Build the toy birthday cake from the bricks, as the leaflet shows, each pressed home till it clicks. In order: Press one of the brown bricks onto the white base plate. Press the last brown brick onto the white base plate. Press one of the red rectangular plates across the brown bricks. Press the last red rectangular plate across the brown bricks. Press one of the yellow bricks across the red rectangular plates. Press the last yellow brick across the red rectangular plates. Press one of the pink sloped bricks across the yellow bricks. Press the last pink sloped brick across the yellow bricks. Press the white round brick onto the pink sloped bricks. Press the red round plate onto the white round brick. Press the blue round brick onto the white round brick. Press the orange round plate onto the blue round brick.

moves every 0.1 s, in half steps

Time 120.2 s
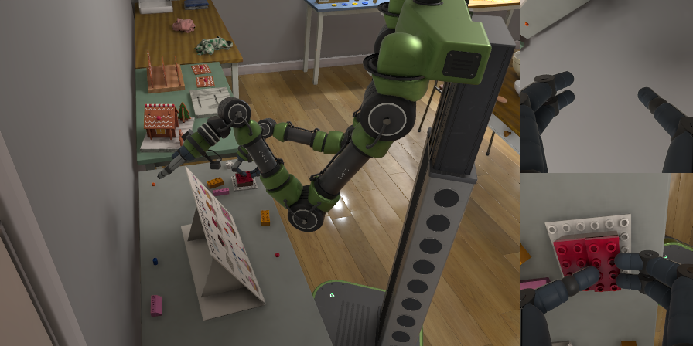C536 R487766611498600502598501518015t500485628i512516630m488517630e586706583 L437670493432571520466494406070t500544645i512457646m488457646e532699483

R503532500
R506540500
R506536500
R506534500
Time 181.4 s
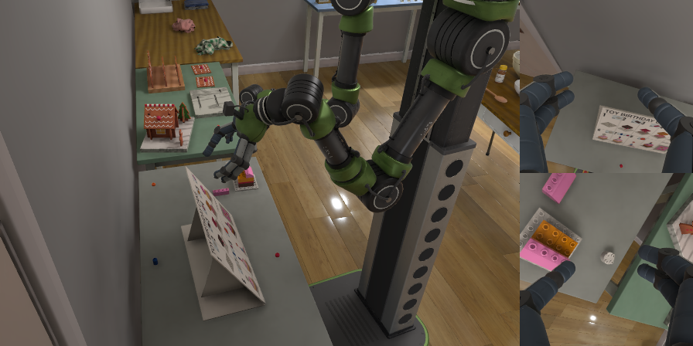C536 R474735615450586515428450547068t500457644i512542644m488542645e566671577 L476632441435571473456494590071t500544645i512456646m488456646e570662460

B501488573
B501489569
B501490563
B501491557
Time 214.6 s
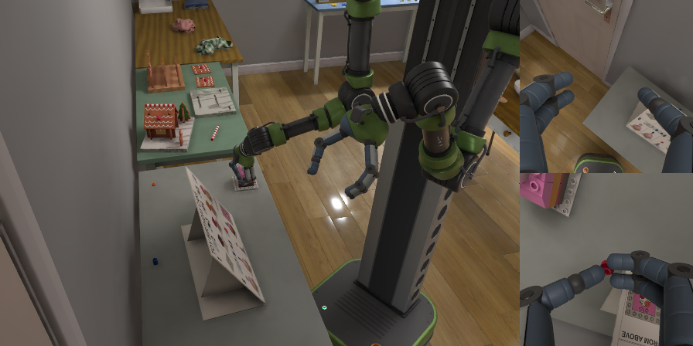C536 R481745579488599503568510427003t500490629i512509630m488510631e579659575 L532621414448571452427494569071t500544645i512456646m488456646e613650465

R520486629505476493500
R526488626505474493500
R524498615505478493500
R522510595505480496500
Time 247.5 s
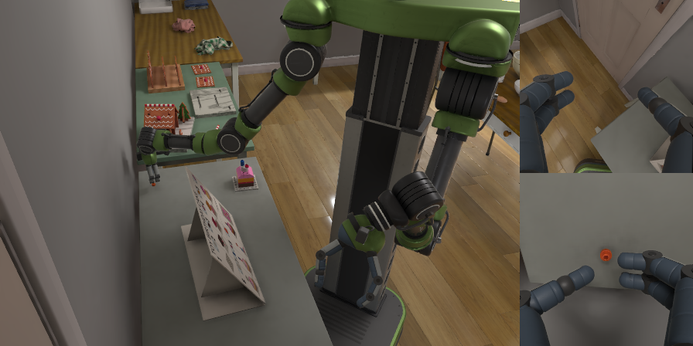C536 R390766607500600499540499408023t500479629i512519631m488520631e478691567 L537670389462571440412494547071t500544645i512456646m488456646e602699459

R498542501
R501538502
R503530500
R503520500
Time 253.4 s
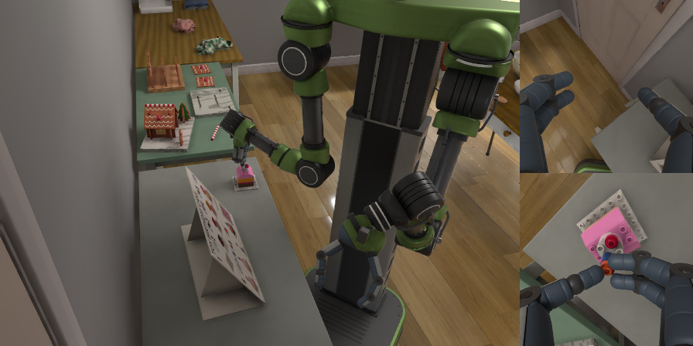C536 R482745611502600508465508407004t500489628i512510630m488511630e544707542 L537670389462571440412494547071t500544645i512456646m488456646e602699459

R502500506
R500500506
R497500503
R497500500
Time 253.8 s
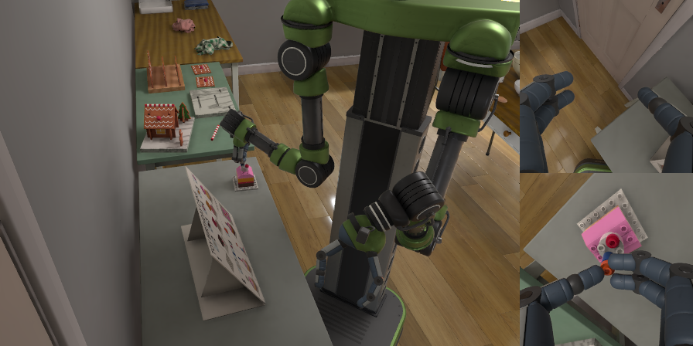C536 R482746611502600508465508407004t500489628i512510630m488511630e544707542 L537670389462571440412494547071t500544645i512456646m488456646e602699459

R499500496
R502502499
hold
R503502503
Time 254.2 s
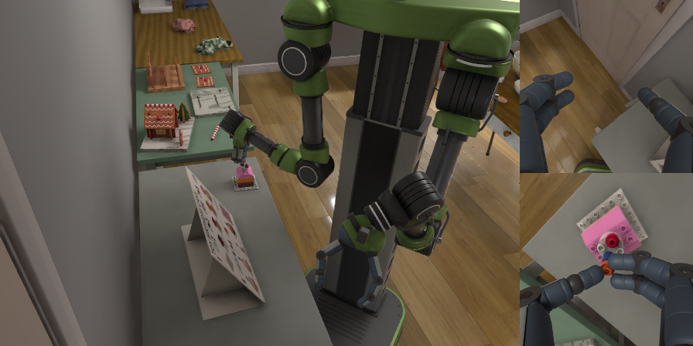C536 R481746611502600508465508407004t500489628i512510630m488511630e544707542 L537670389462571440412494547071t500544645i512456646m488456646e602699459

hold
hold
R501508502500500497500t500502499i500498499m500498499
R501512502502500496500
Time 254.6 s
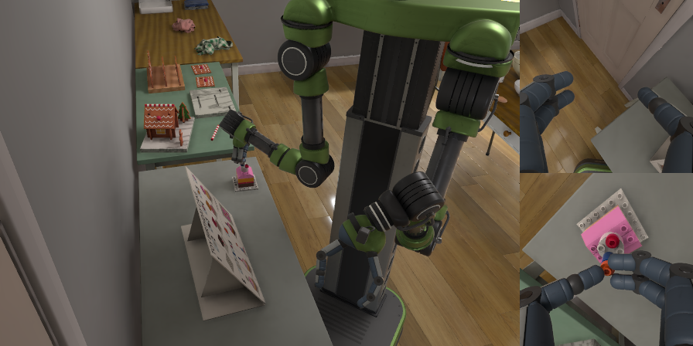C536 R481746611502600508465508407004t500489628i512510630m488511630e544707542 L537670388462571440412494547071t500544645i512456646m488456646e602699459

R500514500
R500510500500500497500
R502504499
R502500499 L500498503
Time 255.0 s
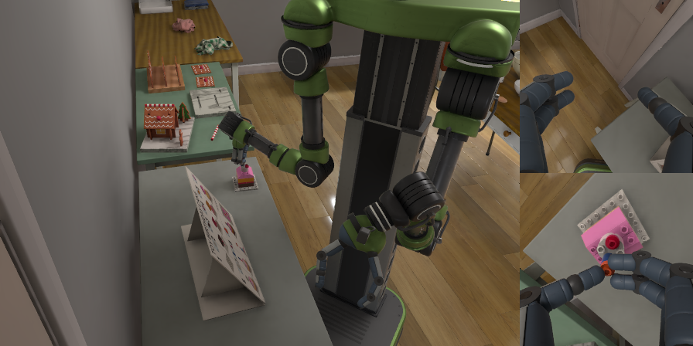C536 R482747611504600508465509407004t500490628i512510630m488511630e544707543 L537670389462571440412493547071t500544645i512456646m488456646e602699459

hold
hold
R501500502
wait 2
R501498502t500501500i500499500m500499500
Rt500496501i500503500m500503500
Rt500491501i500508500m500507500
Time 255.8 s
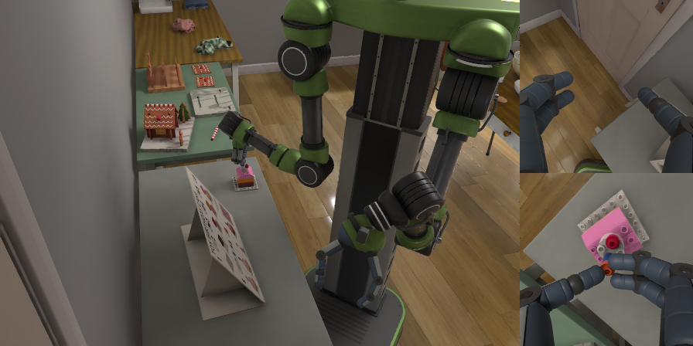C536 R482747611504600508465509407004t500490628i512510630m488511630e544707543 L537670389462571440412494547071t500544645i512456646m488456646e602699459

R501498502t500490501i500509500m500508500
Rt500493501
hold
R501498502
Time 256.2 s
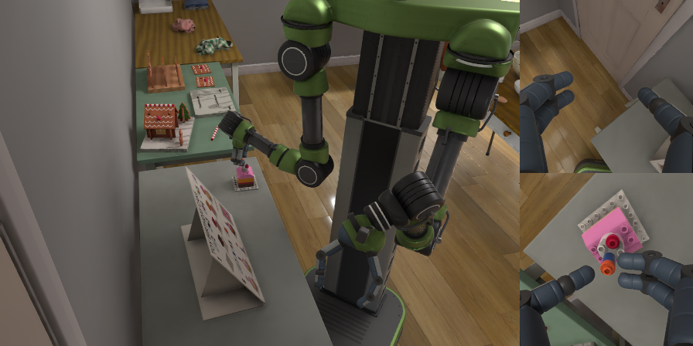C536 R482746611504600508465509407022t500480629i512519630m488519630e544707543 L537670389462571440412494547071t500544645i512456646m488456646e602699459

hold
hold
R500480500t500496500i500504500m500505500
R501458502t500487500i500513500m500513500
R497434505503500503500t500480511i500520511m500521511
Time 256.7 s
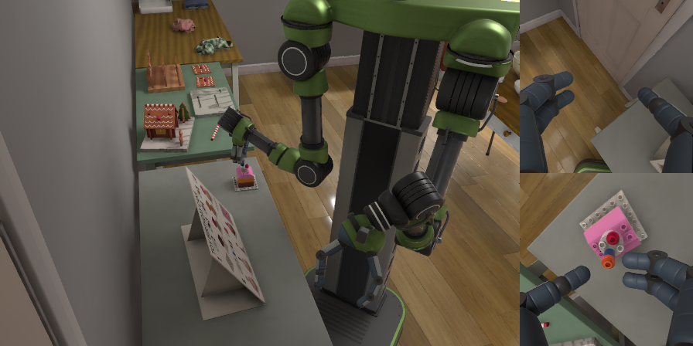C536 R481743611504600508465509407031t500475630i512523630m488523630e543707543 L537670389462571440412494547071t500544645i512456646m488456646e602699459

R492418512507500505500t500481515i500521516m500521516
R483408523512500511500
R475404532518500514500t500492507i500507507m500507507
R469408540520500517500i500502502m500502502
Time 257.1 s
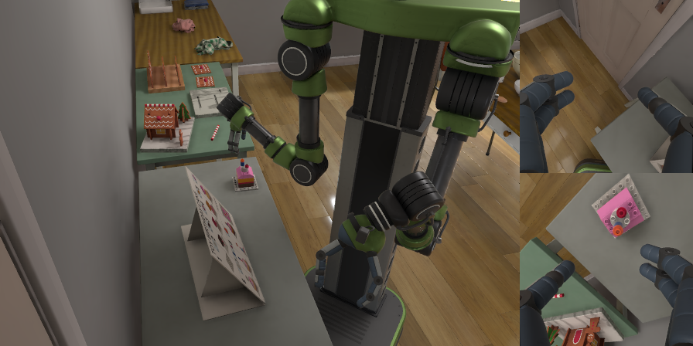C536 R478726615497599516465514408073t500455645i512545646m488545646e539707546 L537670389462571440412494547071t500544645i512456646m488456646e602699459

R467418542521500518500
R471434539519500515500
R477450531516500512500
R486470520509500508500
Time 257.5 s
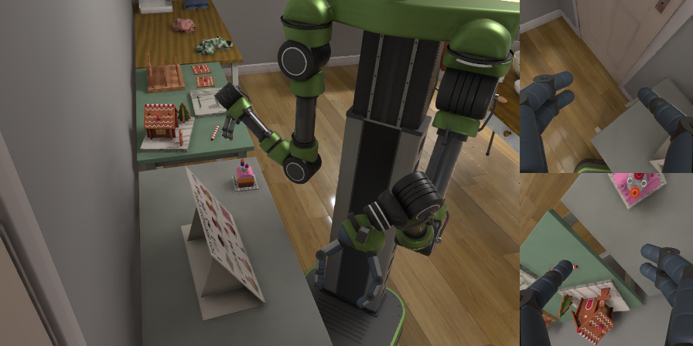C536 R472715622489596527463521409075t500453646i512545647m488545647e534708549 L537670389462571440412494547071t500544645i512456646m488456646e602699459

hold
R501494504
hold
hold
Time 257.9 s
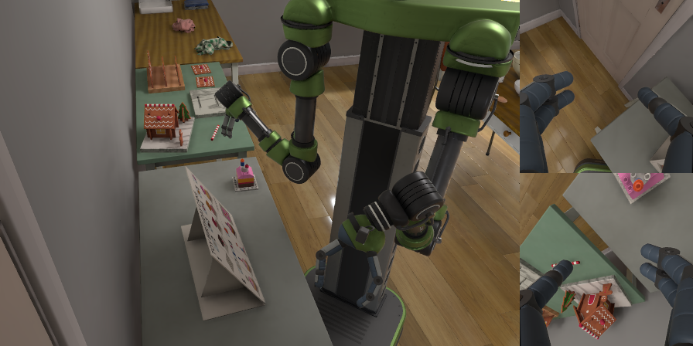C536 R472714622488595528463522410075t500453646i512545647m488545647e534708549 L537670389462571440412494547071t500544645i512456646m488456646e602699459

hold
R501500502
hold
hold
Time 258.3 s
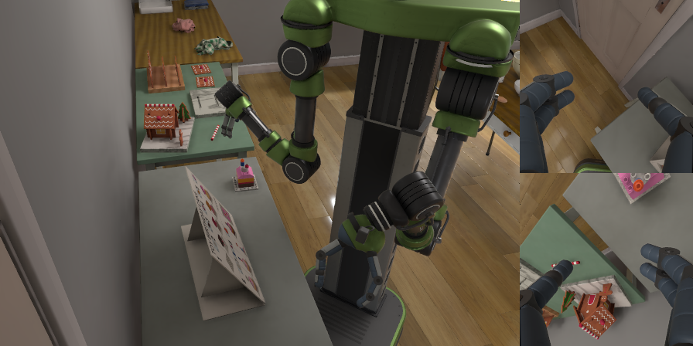C536 R472714622488595528463522410075t500453646i512545647m488545647e534708549 L537670389462571440412494547071t500544645i512456646m488456646e602699459

hold
hold
hold
hold
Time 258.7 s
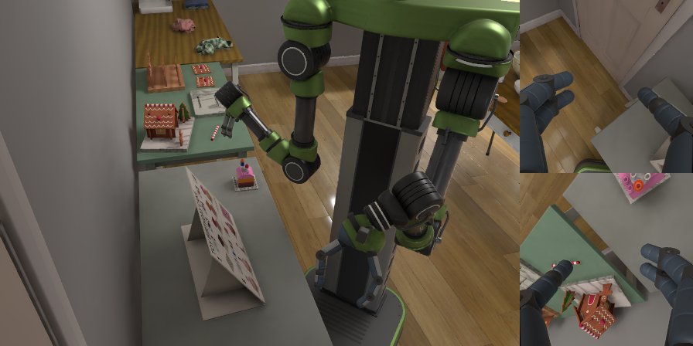C536 R472714622488595528463522410075t500453646i512545647m488545647e534708549 L537670389462571440412494547071t500544645i512456646m488456646e602699459

done
